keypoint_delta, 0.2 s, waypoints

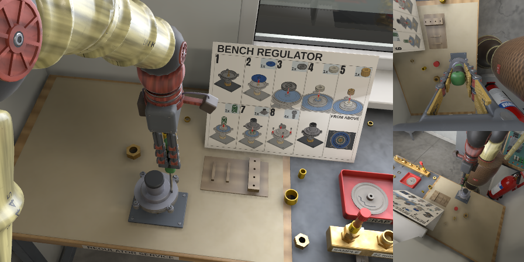R -49 691 482, 2 100 0, -13 0 -99, 31. Camera 950, 0 79 61, 100 -1 0

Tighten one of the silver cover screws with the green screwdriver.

R499501500496499496497499506
